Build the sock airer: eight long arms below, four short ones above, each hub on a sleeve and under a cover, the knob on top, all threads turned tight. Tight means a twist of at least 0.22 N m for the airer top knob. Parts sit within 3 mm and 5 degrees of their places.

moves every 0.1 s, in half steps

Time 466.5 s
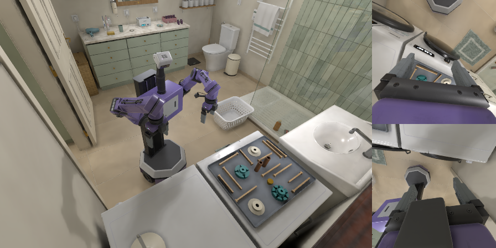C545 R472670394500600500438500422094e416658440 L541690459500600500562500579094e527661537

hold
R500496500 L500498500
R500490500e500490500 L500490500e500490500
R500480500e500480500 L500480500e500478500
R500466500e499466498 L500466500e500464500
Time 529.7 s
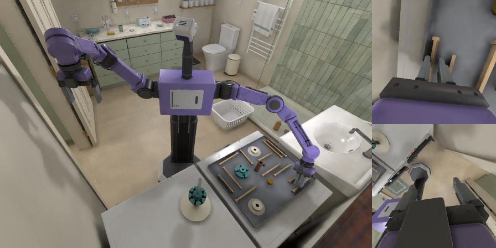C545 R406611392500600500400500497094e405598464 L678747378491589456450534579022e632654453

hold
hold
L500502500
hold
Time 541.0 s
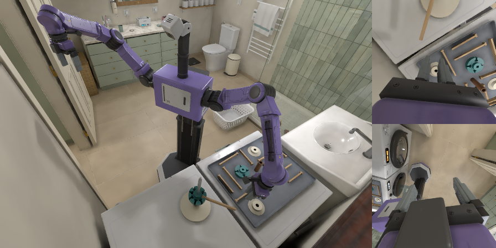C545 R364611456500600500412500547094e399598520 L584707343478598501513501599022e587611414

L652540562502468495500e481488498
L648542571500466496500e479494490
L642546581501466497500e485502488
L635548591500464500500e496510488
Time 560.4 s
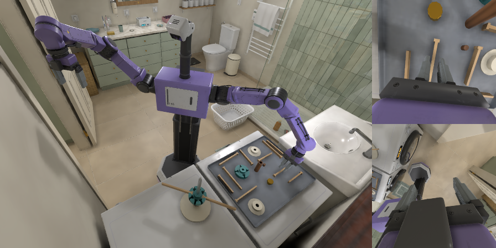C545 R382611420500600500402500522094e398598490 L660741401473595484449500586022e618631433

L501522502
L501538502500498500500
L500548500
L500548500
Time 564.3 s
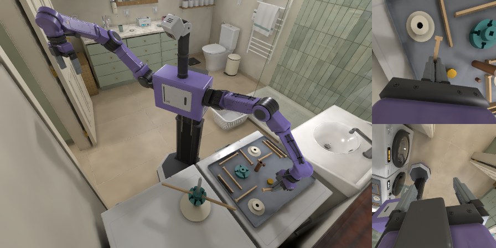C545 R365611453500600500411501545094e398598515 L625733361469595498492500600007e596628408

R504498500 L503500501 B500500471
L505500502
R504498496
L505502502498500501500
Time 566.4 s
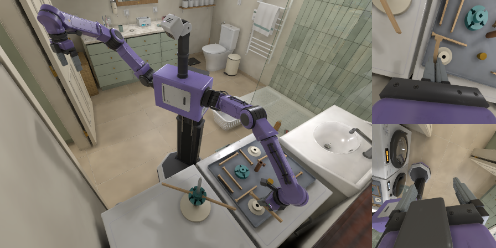C545 R364611457500600500412500548094e399598520 L595712336481595526582500557007e577630395

L355440439503620501500
L349448449500618500500
L344456458500614500500
L339464469500610500500
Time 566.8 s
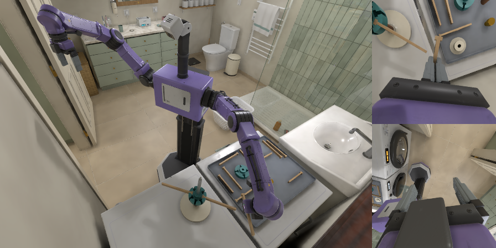C545 R364611457500600500412500548094e399598520 L572703327501595533600500496007e562631390

L334472478500604500500
L332482491500598500500
L330492501499590503500
L330502514499582503500
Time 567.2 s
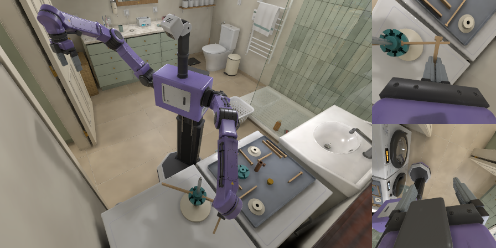C545 R364611457500600500412500548094e399598520 L546700325518594527583500445007e546628391

L332512527499574503500
L336524540498564501500
L341534549498556501500
L359542553499544503500
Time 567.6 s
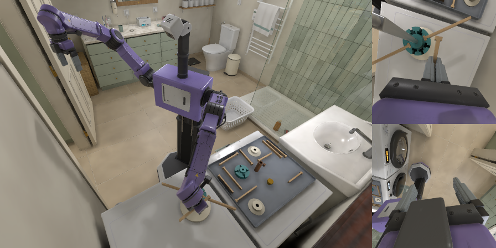C545 R364611457500600500412500548094e399598520 L520702330526595518557500418007e532625395

L380548551499532503500
L416548542499520503500
L447542529
L475528517
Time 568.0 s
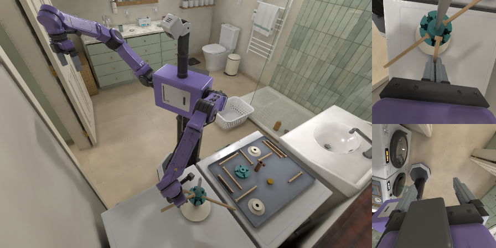C545 R364611457500600500412500548094e399598520 L504710337528595514545500411007e524625398

hold
hold
L498502501
hold
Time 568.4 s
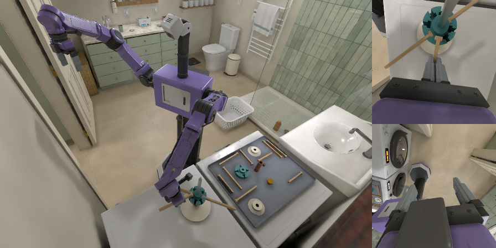C545 R364611457500600500412500548094e399598520 L503711338527595514544500410007e523625398

hold
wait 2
L505504502500502500500
L511510504
L511516504
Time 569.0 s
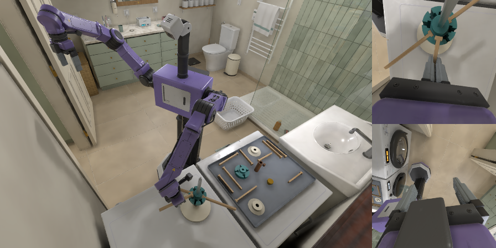C545 R364611457500600500412500548094e399598520 L503712338528595514544500410007e523625398

L508520503
L505520502500502500500
L503518501
L501514502
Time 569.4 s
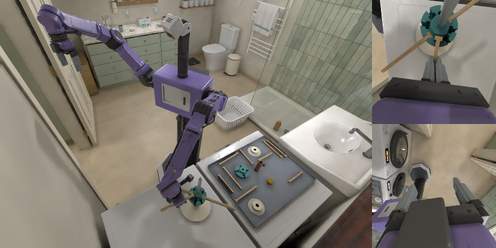C545 R364611457500600500412500548094e399598520 L504715338528595513543500410007e524626398

L500512500
L500510500
L500508500
hold
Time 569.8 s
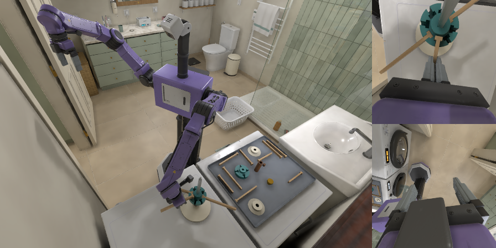C545 R364611457500600500412500548094e399598520 L504716338528595513543500410007e523627398

hold
hold
L500502500
L500496500
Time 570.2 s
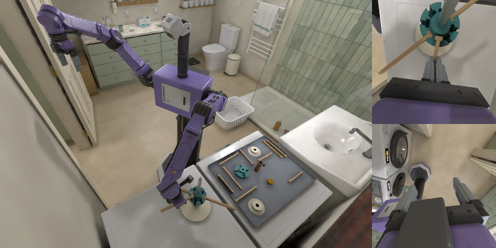C545 R364611457500600500412500548094e399598520 L504717338528595513543500410007e523627398

L500492500
L498492501
hold
L500500500
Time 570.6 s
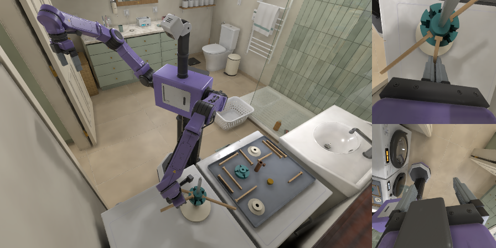C545 R364611457500600500412500548094e399598520 L504716339528595513543500410007e523626398

L500504500
hold
L500504500
L500504500
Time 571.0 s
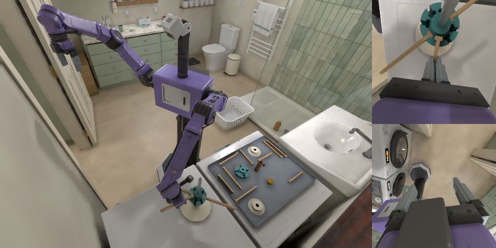C545 R364611457500600500412500548094e399598520 L504717338528595513543500410007e523627398

hold
hold
hold
L501504502
L501508502
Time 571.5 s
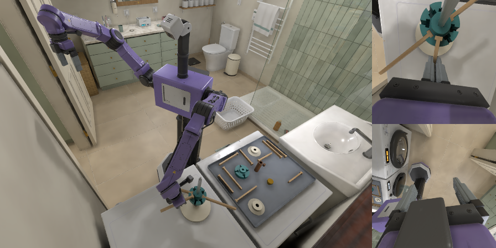C545 R364611457500600500412500548094e399598520 L504717338528595513543500410007e523627398

L500514500500498500500
L500516500
L502516499
L502514499
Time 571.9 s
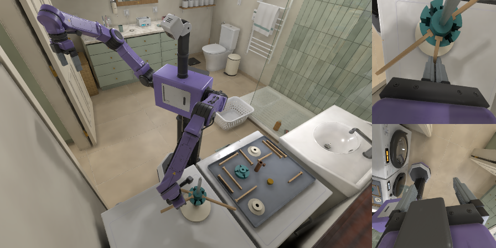C545 R364611457500600500412500548094e399598520 L504720339528595514544500410007e523628397

hold
hold
hold
hold
L500500500500500500515
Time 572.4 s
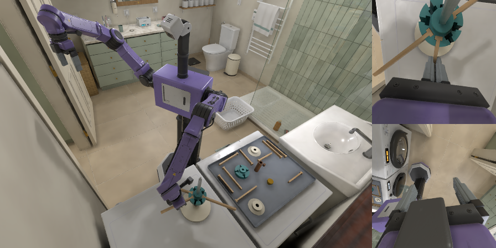C545 R364611457500600500412500548094e399598520 L504721338528595513544500410007e523629397

hold
hold
hold
L500494500
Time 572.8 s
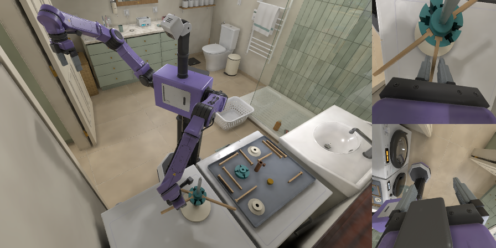C545 R364611457500600500412500548094e399598520 L504721338528595514544500410022e523629397

L500482500
L501464502
L500448504
L499442516499500503500
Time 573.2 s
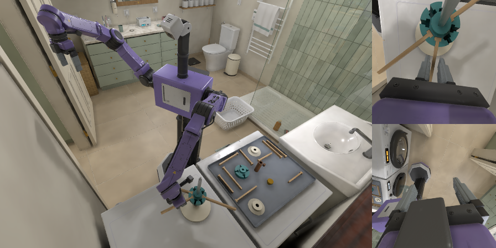C545 R364611457500600500412500548094e399598520 L504716338528595513544500410022e523626398

L500446536498498505500
L502456566496496509500e512414550
L508470599495490512500
L518486628493484513500
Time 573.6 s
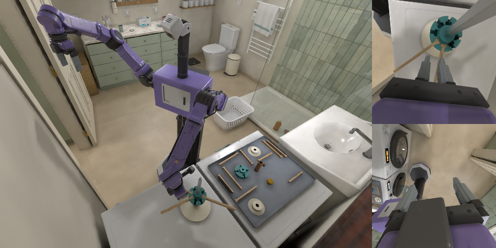C545 R364611457500600500412500548094e399598520 L504709347524596512545500411022e525614404

L532502647491476513500
L548516653491466513500
L563526652491456513500
L579536644493446513500
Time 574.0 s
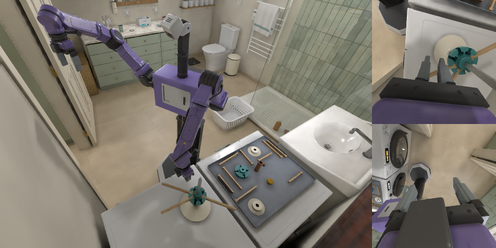C545 R364611457500600500412500548094e399598520 L510711369515598509558499419022e531599418

L596542633494438510500
L611546618495428507500
L625548601497420504500
L635550582498414501500
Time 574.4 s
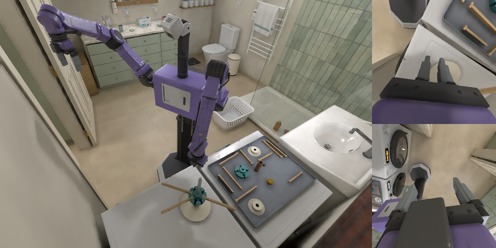C545 R364611457500600500412500548094e399598520 L527717388506599509583500445022e538592426

L643552562502408499500
L650552543504406498500
L654554525508404498500
L655556509511404499500
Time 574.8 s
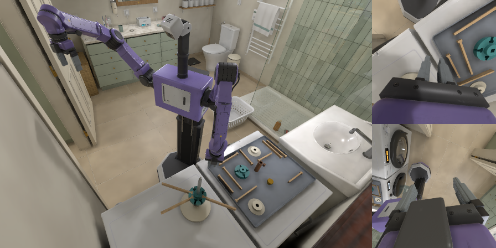C545 R364611457500600500412500548094e399598520 L549725396500599513600501492022e548593421

L652558495511406499500
L640558485511416499500
L621560482509430500500
L591556481507448501500
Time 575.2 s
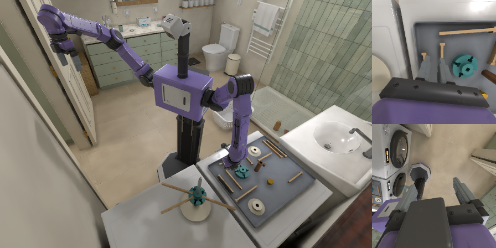C545 R364611457500600500412500548094e399598520 L570734394492598517593501538022e563601411

L560548485504466500500
L535534489502480499500
L517520494
hold
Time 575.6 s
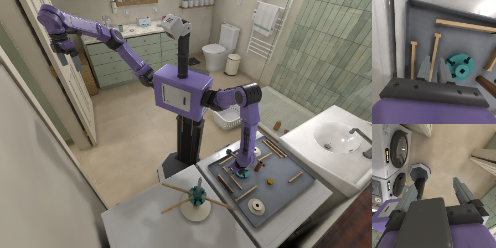C545 R364611457500600500412500548094e399598520 L578741392489598518586500552022e569608406

hold
hold
hold
L498510501
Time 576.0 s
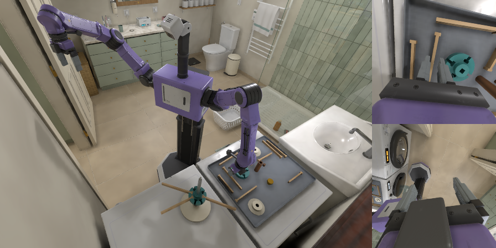C545 R364611457500600500412500548094e399598520 L578741392489598517585500552022e569608406

L498522501
L496538502
L497548499
L499546498
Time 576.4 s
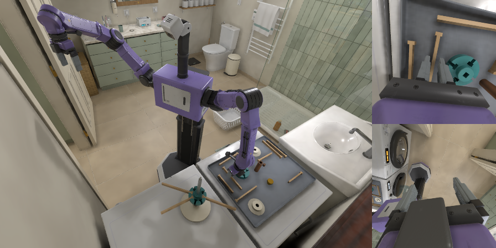C545 R364611457500600500412500548094e399598520 L578747392489598518585500552022e571612403

L500538500
L500524500500500500500
hold
hold
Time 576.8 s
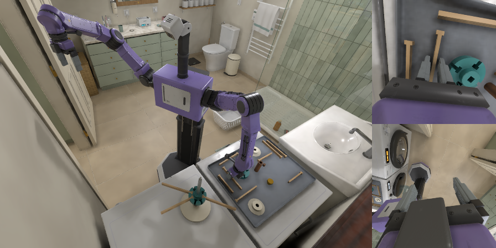C545 R364611457500600500412500548094e399598520 L578751392489598518585500552022e572616401

L500502500500500500478
hold
hold
hold
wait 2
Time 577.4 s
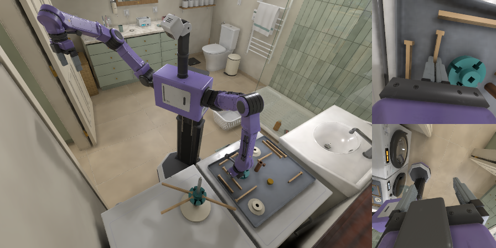C545 R364611457500600500412500548094e399598520 L578751392489598518585500552007e572616401

L500486500
L500472500
L500450500
L499436498
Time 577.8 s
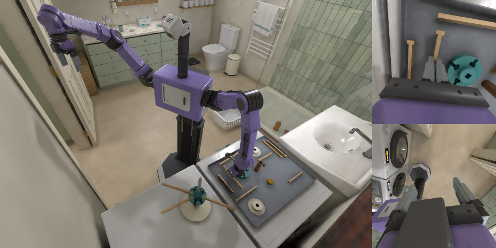C545 R364611457500600500412500548094e399598520 L578746392489598518585500552007e571613403

L501426488503504501500
L502422472503506501500
L502410447505512502500
L500398420505518502500
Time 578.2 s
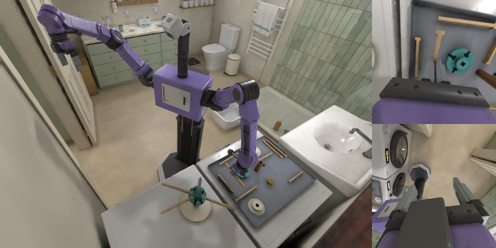C545 R364611457500600500412500548094e399598520 L578734387489598519587500549007e567605408

L493388398506524504500
L486384384506528504500
L476384378506532504500
L466388371505536502500
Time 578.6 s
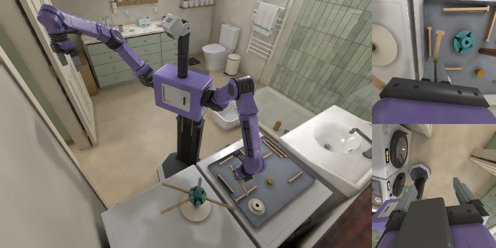C545 R364611457500600500412500548094e399598520 L576716370491597524594500535007e561602411

L452396370505538502500
L440406367504540500500
L423420369503542501500
L406432372501542502500
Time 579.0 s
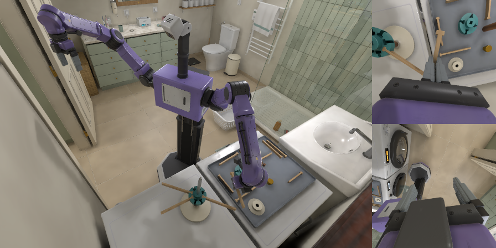C545 R364611457500600500412500548094e399598520 L566701349496596528599500514007e557605406

L388450380498544501500
L373468390498544501500
L357490404496544500500
L348512417494542501500
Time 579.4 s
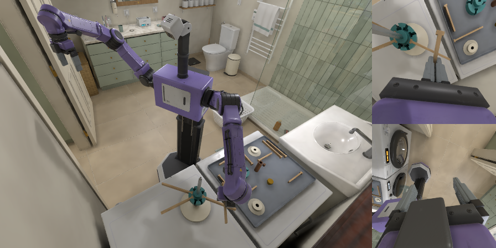C545 R364611457500600500412500548094e399598520 L547696332503596527600499491007e549615398

L342534436492538502500
L343552451491534505500
L357566469491528505500
L378572481493522504500
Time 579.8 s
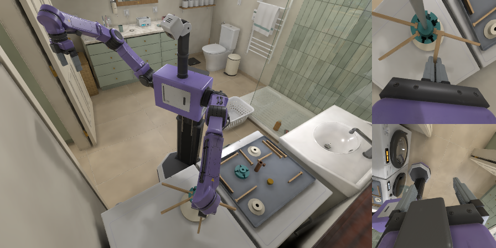C545 R364611457500600500412500548094e399598520 L524703325507597522596499473007e537627393

L412566491495516503500
L444554495
L470536499
hold
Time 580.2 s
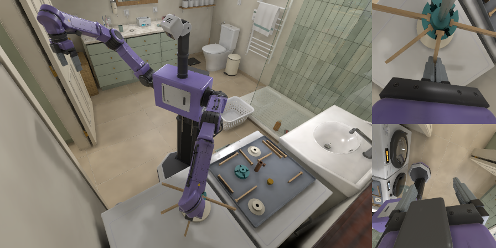C545 R364611457500600500412500548094e399598520 L515711324507598520595500468007e532635391

L496508500
hold
L500500500498500501500
hold
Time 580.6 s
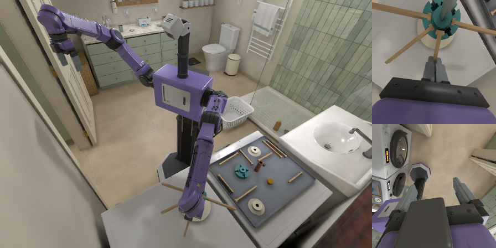C545 R364611457500600500412500548094e399598520 L514712324507598520595500468007e531635391

hold
hold
hold
L502506504
L504512507500502500500
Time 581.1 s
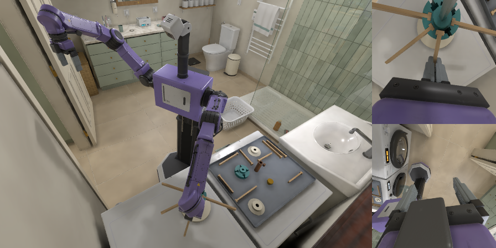C545 R364611457500600500412500548094e399598520 L515712324507598519595500468007e531634392

L503518510
L502522508
L503520505
L501518502
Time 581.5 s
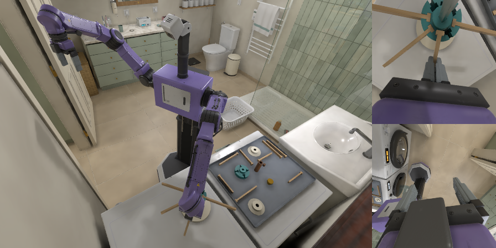C545 R364611457500600500412500548094e399598520 L515715326507598519594500467007e531634392

L500514500
L500512500
L500510500
L500508500
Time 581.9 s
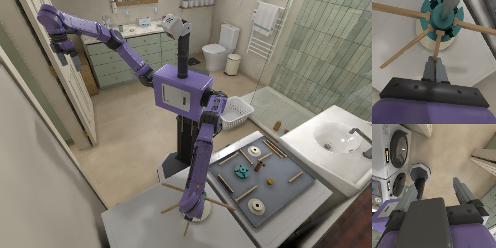C545 R364611457500600500412500548094e399598520 L515717326507598519594500467007e531635391

hold
hold
hold
hold
L501504502
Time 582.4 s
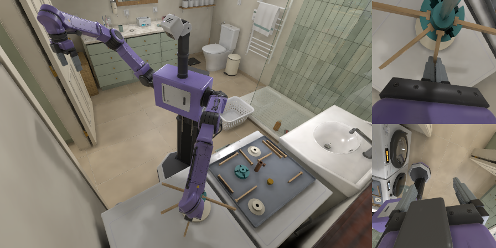C545 R364611457500600500412500548094e399598520 L515718325507598519594500467007e531635391

L501508502
L503514501
L502516499500498500500
L502516499
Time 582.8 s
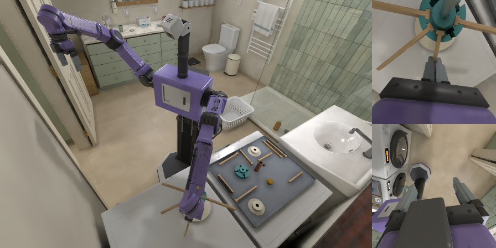C545 R364611457500600500412500548094e399598520 L515720326507598519594500467007e531636391

L500514500
hold
L500504500
hold
hold
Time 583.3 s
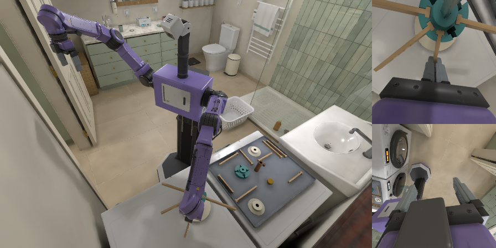C545 R364611457500600500412500548094e399598520 L515721326507598519595500468007e531637391

L500500500500500500515
hold
hold
hold
L500498500
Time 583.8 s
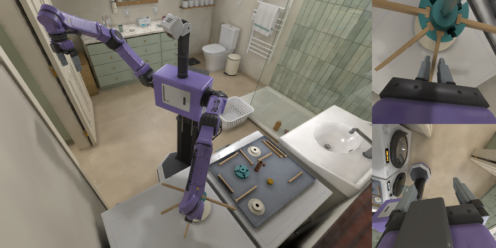C545 R364611457500600500412500548094e399598520 L515721326507598519595500468022e531637391

L500488500
L500472500
L503450501500498500500
L509430504500496500500
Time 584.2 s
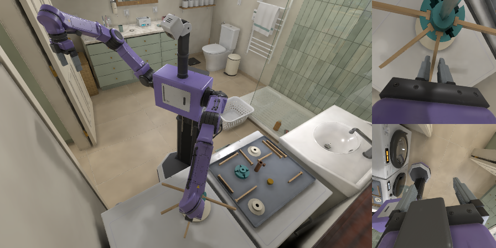C545 R364611457500600500412500548094e399598520 L515717325507598519595500468022e531635391

L522418512502488499500
L539414519504476500500e519436520
L562422529506460499500
L584432538506442499500
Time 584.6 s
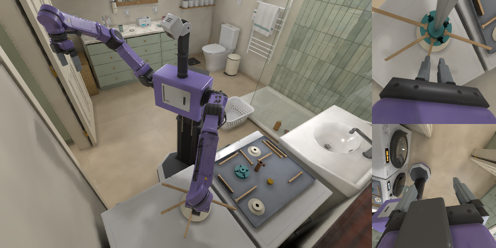C545 R364611457500600500412500548094e399598520 L521704328504598522598500481022e534626394

L608452551507420501500
L625470562509402500500
L638496569510386502500
L641516570508378503500
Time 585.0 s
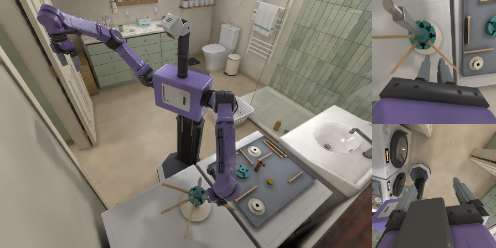C545 R364611457500600500412500548094e399598520 L541700337491597524594500533022e543613400

L639538571509374504500
L634554567506372504500e563468527
L631568564504372504500e559482519
L627580561504372503500
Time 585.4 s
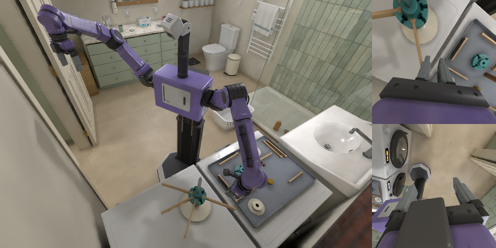C545 R364611457500600500412500548094e399598520 L561708347474596515552500585022e554607404

L624592559502372504500
L617600555501376502500
L611608551500382500500
L602610547502390499500
